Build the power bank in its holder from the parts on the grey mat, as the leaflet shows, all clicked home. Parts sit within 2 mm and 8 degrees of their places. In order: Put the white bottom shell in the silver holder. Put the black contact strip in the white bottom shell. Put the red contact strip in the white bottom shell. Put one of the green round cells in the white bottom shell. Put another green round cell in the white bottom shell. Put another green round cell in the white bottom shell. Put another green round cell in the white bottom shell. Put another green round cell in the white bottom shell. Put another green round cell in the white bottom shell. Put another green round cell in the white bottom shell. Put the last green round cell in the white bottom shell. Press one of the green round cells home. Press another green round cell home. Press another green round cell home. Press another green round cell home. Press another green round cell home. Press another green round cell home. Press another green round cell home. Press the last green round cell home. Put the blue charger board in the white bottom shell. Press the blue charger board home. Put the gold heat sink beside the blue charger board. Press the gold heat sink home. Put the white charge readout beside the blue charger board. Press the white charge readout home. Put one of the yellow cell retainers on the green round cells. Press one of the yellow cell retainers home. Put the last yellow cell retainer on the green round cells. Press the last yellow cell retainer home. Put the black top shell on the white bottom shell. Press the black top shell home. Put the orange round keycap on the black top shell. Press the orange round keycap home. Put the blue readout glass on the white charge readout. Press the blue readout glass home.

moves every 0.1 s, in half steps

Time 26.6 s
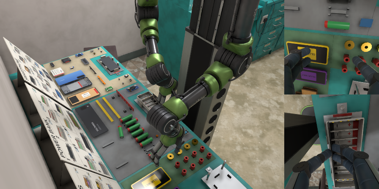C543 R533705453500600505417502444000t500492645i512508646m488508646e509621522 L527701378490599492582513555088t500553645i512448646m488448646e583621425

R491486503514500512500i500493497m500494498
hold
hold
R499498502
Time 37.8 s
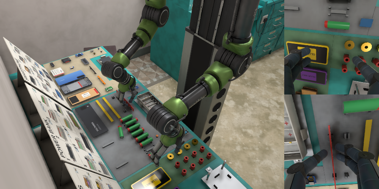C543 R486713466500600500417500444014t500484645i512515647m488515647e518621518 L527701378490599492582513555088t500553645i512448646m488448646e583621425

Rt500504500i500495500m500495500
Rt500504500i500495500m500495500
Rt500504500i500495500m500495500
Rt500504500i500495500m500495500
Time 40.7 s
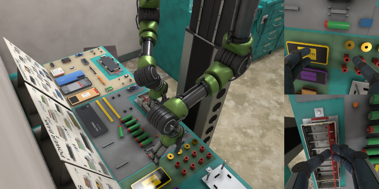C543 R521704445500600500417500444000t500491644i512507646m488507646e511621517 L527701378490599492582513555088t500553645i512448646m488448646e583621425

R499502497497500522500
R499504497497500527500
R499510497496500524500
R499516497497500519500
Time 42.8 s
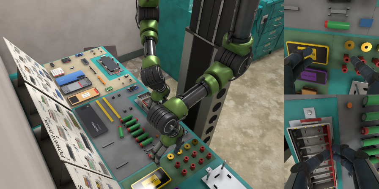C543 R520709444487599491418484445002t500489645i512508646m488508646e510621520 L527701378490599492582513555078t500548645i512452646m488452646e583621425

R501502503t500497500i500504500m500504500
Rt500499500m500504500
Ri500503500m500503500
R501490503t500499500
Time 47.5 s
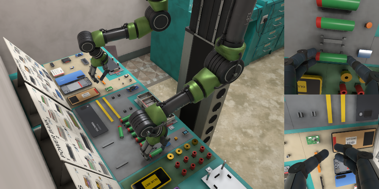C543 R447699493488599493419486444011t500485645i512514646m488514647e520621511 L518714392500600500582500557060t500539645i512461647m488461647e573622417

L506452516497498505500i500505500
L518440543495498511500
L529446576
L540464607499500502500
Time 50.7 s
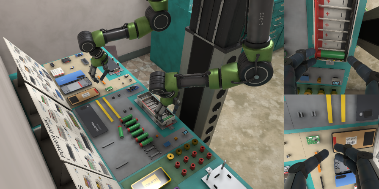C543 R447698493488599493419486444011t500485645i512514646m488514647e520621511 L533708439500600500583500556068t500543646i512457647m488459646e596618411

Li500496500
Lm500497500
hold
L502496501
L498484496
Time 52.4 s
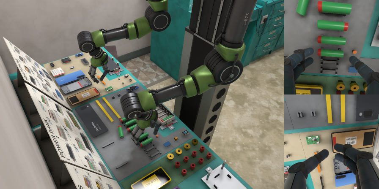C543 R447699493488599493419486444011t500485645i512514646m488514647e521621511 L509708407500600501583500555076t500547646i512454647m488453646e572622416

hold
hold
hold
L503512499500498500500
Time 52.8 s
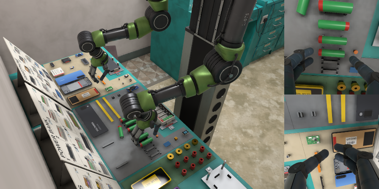C543 R447698493488599493419486444011t500485645i512514646m488514647e521621511 L508709406500600500583500555076t500547646i512454647m488453646e572622416

L503524499
L503532499
L503532499500498500500
L503522499
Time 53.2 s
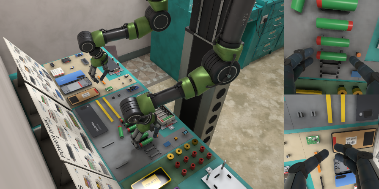C543 R447699493488599493419486444011t500485645i512514646m488514647e520621511 L508714406500600500583500556076t500547646i512454647m488453646e570622416

hold
L502504501
hold
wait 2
Lt500496500i500505500m500505500
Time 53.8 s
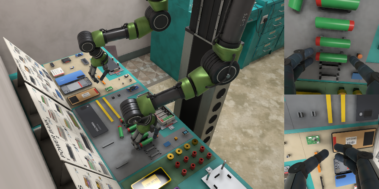C543 R447699493488599493419486444011t500485645i512514646m488514647e520621511 L508715406500600500583500556076t500547646i512454647m488453646e569622416

hold
Lt500496500i500505500m500505500
Lt500495500i500505500m500505500
Lt500495500i500505500m500505500
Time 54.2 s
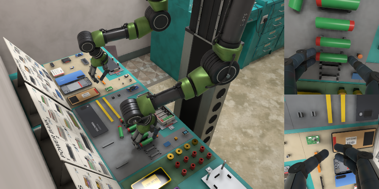C543 R447698493488599493419486444011t500485645i512514646m488514647e520621511 L508715406500600500583500556065t500542646i512460647m488459646e569622416

Lt500495500i500505500m500505500
Lt500500499i500501500m500505500
Lt500498500i500501500m500501500
Lt500494499i500504500m500503500
hold
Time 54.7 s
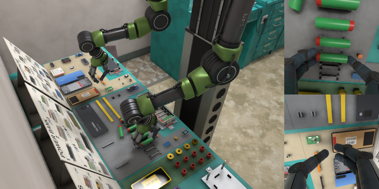C543 R447699493488599493419486444011t500485645i512514646m488514647e520621511 L508715406500600500583500556061t500540646i512462647m488462647e569622416

L502490501
L500474500i500505500m500504500
L508456510499500502500i500505499
L519440529498498506500
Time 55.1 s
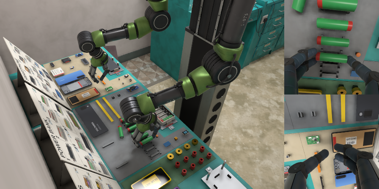C543 R447699493488599493419486444011t500485645i512514646m488514647e520621511 L508711406500600500583500556060t500539645i512462647m488462647e571622416

L536444557
L554462586500500500500
L565480605501502496500
L573492615
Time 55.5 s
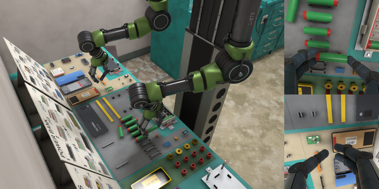C543 R447698493488599493419486444011t500485645i512514646m488514647e521621511 L515704418499600499582501557060t500539645i512462647m488462647e583621418

L574498618
L575500619503500499500
L566502603
L553508580
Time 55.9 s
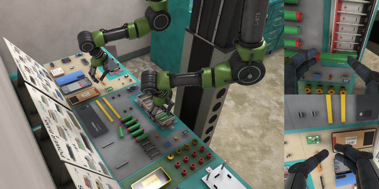C543 R447698493488599493419486444011t500485645i512514646m488514647e520621511 L526704436500600499583501556060t500539645i512462646m488462647e592620413

L534516551
L517522528
L507520512
L502514504
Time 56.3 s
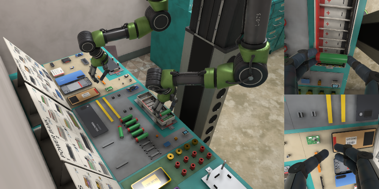C543 R447698493488599493419486444011t500485645i512514646m488514647e520621511 L531707443500600500583500556060t500539645i512462646m488462647e593619410

hold
L502502501
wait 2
Lt500498500i500502500m500502500
Lt500501500i500501500m500501500
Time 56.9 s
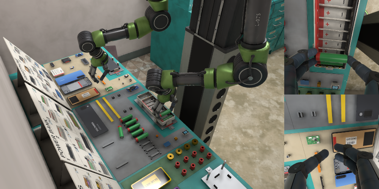C543 R447698493488599493419486444011t500485645i512514646m488514647e520621511 L530708443500600500583500556060t500539645i512462646m488462647e592619410

Lt500502500i500498500m500499500
Lt500502500i500497500m500497500
Lt500503500i500495500m500495500
Lt500506500i500493500m500492500
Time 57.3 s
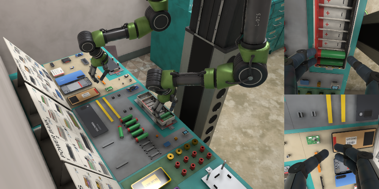C543 R447698493488599493419486444011t500485645i512514646m488514647e520621511 L531708443500600500583500556065t500542645i512459647m488461646e592619410

Lm500491500
Li500497500m500495500
Lm500499500
hold
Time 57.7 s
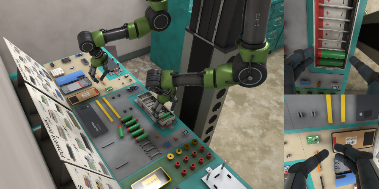C543 R447698493488599493419486444011t500485645i512514646m488514647e520621511 L530708443500600500583500556076t500547645i512454647m488453647e592619410

L499492497
L494478494
L477474473
L449480443
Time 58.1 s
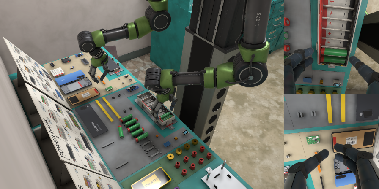C543 R447698493488599493419486444011t500485645i512514646m488514647e520621511 L528705441500600500583500556076t500547645i512454647m488453647e593619411

L422488415
L407496398
L399498391
L399500388
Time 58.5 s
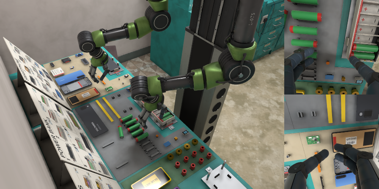C543 R447698493488599493419486444011t500485645i512514646m488514647e520621511 L516704427500600501583500556076t500547645i512454647m488453647e583621416

L413508402497500501500
L441524430
L467530459
L486522481
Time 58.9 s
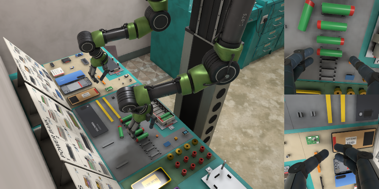C543 R447699493488599493419486444011t500485645i512514646m488514647e520621511 L504708414500600501583500556076t500547645i512454647m488453647e570622416

hold
hold
L501500498500500500500
hold
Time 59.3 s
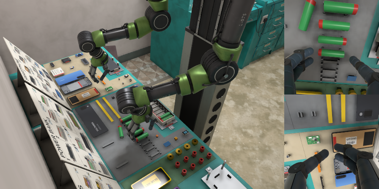C543 R447698493488599493419486444011t500485645i512514646m488514647e521621511 L504709413500600500583500556076t500547645i512454647m488453647e569622416

hold
L503512499
L503524499
L503532499
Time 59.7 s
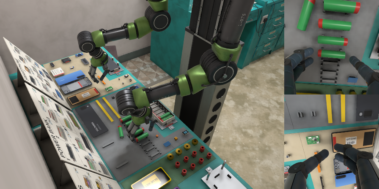C543 R447698493488599493419486444011t500485645i512514646m488514647e520621511 L504711413500600500583500556076t500547645i512454647m488453647e568622416

L503532499
L501524498
hold
hold
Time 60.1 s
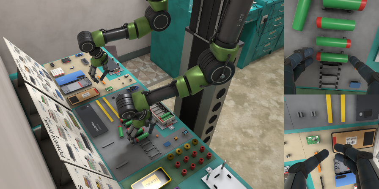C543 R447699493488599493419486444011t500485645i512514646m488514647e520621511 L503715413500600500583500556076t500547645i512454647m488453647e566622415

hold
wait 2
Lt500495500i500504500m500504500
Li500505500m500505500
Lt500495500i500505500m500505500
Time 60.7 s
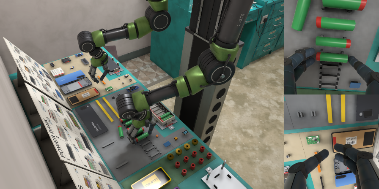C543 R447699493488599493419486444011t500485645i512514646m488514647e521621511 L504715413500600500583500556068t500543645i512458647m488457647e566622415

Lt500495500i500505500m500505500
Lt500495500i500505500m500505500
Lt500495500i500505500m500505500
Lt500501500i500501500m500505500
Lt500499500m500501500
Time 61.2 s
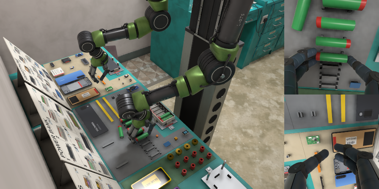C543 R447698493488599493419486444011t500485645i512514646m488514647e521621511 L504715413500600500583500556062t500540645i512461647m488462647e566622415

Lt500495500i500503500m500502500
Lt500493500i500504500
L502496501t500494499m500503499
L502482501i500505499
L504466505m500504499
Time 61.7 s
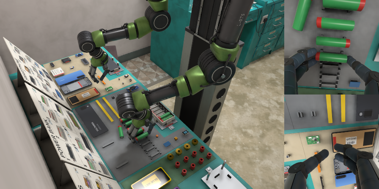C543 R447699493488599493419486444011t500485645i512514646m488514647e521621511 L504713413500600500583500556060t500539645i512461647m488462646e566622415

L514448519m500504500
L528438538
L548452565
L563470589
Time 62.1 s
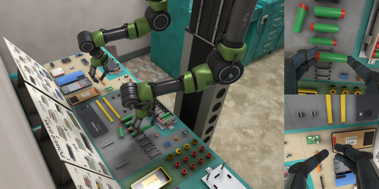C543 R447699493488599493419486444011t500485645i512514646m488514647e521621511 L508705420500600500583500556060t500539645i512461646m488462647e574622417

L575488604
L580496612
L580498612
L577500608
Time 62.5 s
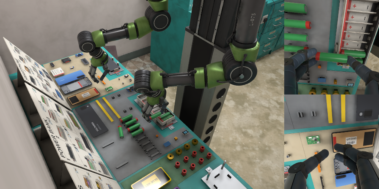C543 R447698493488599493419486444011t500485645i512514646m488514647e520621511 L520704437500600499583501556060t500539645i512461646m488462647e585621415

L563506587
L546512561
L527518535
L513522516
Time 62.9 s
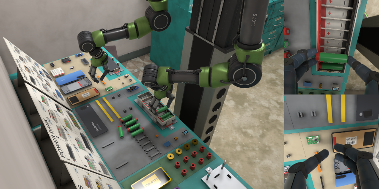C543 R447698493488599493419486444011t500485645i512514646m488514647e520621511 L527706447500600500583500556060t500539645i512461646m488462647e589620411

L504518508
hold
L502504501
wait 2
Lt500497500i500502500m500502500
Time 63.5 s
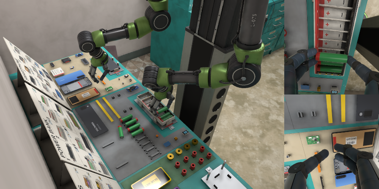C543 R447698493488599493419486444011t500485645i512514646m488514647e520621511 L527708448500600500583500556060t500539645i512461646m488462646e588620411

Lt500501500i500501500m500501500
Lt500502500i500499500m500498500
Lt500503500i500497500m500497500
Lt500503500i500495500m500495500
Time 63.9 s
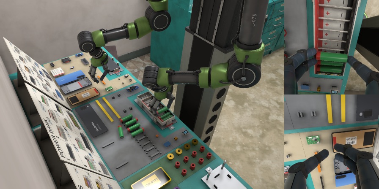C543 R447698493488599493419486444011t500485645i512514646m488514647e520621511 L527708448500600500583500556064t500542645i512459646m488461646e588620411

Lt500506500i500493500m500492500
Li500495500m500491500
hold
Li500499500m500498500
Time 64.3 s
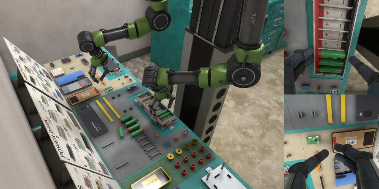C543 R447698493488599493419486444011t500485645i512514646m488514647e520621511 L527708448500600500583500556076t500547645i512454646m488453646e588620411

Lm500501500
L500492500
L497478501
L476472496
L441478492
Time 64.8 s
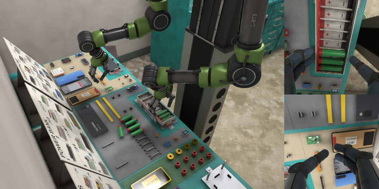C543 R447698493488599493419486444011t500485645i512514646m488514647e520621511 L526706447500600500583500556076t500547645i512454646m488454646e588620411

L404488485
L382496483
L372498480
L369498481
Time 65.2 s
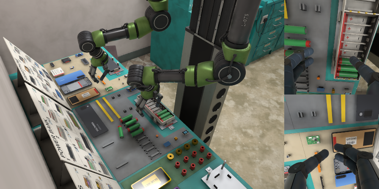C543 R447698493488599493419486444011t500485645i512514646m488514647e520621511 L512704445500600501583500556076t500547645i512454646m488454646e575622416

L370500479
L373502482
L394510483
L428522489
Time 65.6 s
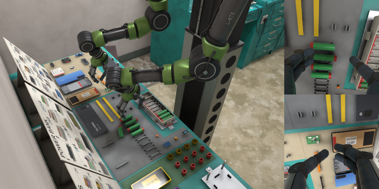C543 R447699493488599493419486444011t500485645i512514646m488514647e520621511 L491705442500600501583499556076t500547645i512454646m488454646e555620419

L463526495
hold
L497508498
L501502498
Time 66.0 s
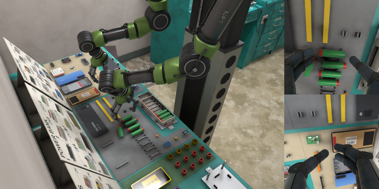C543 R447699493488599493419486444011t500485645i512514646m488514647e521621511 L484708441500600500583500556076t500547645i512454646m488454646e548619420

hold
hold
L504510501500502500500
L506522499
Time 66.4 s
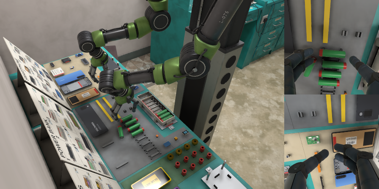C543 R447699493488599493419486444011t500485645i512514646m488514647e521621511 L484709441500600500583500556076t500547645i512454646m488454646e548619420

L507532500
L506532499
L506522499
L503512499
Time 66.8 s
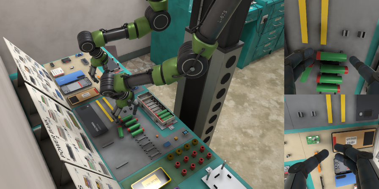C543 R447699493488599493419486444011t500485645i512514646m488514647e521621511 L485714441500600500583500556076t500547645i512454646m488454646e546618420

hold
hold
hold
Lt500495500i500504500m500505500
Li500505500
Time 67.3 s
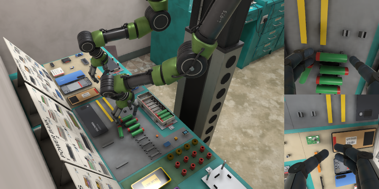C543 R447699493488599493419486444011t500485645i512514646m488514647e521621511 L485715441500600500583500556074t500546645i512455646m488455646e545618420

Lt500494500i500505500m500505500
Lt500495500i500505500m500505500
Lt500495500i500505500m500505500
Lt500495500i500505500m500505500
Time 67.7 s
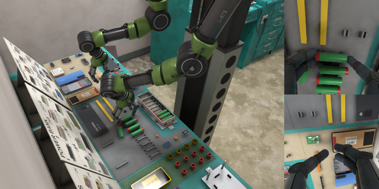C543 R447699493488599493419486444011t500485645i512514646m488514647e521621511 L485715441500600500583500556061t500539645i512461646m488461646e545618420

Lt500499500i500501500m500501500
Lt500496500i500503500m500503500
L503496499t500495500
L503484499t500494500i500504500m500504500
L504468501
L520448506i500505500m500505500
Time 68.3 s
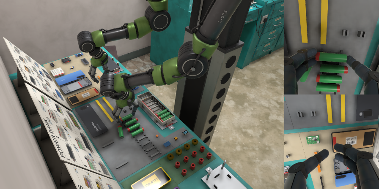C543 R447699493488599493419486444011t500485645i512514646m488514647e521621511 L485713441500600500583500556060t500538646i512461647m488461647e547618420

L543438511t500495499
L578450520
L606470529
L626488535
